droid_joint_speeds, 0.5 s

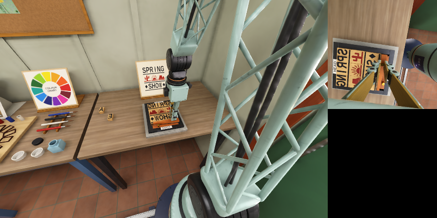R joints 16 9 142 0 29 -89, 431 -111 89, 1 0 -100, -96 29 -1, 11. Torso joints 10. Base. Head -29 43. Camera 52 169 584, 64 -36 -68, -49 -87 0

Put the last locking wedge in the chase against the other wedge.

[0.00, 0.03, 0.00, 0.00, -0.02, 0.02, 1.00, 0.000, 0.000, 0.000, 0.000, 0.00, 0.00]
